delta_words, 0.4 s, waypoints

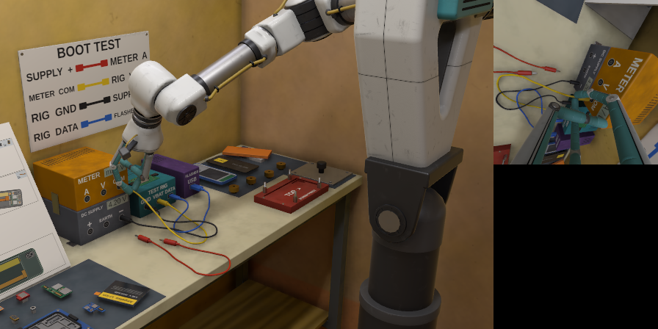R -254 534 1243, -26 90 34, -61 -43 67, 31, tips 0 53 154, 6 -1 198, -6 2 199. Base. Camera 646, 0 36 93, 100 -1 0

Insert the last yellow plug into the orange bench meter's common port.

R left 15 up 2 away 12 tipaway 6 tipleft 9 open 11t500499499i480498492m521498492 B500500500
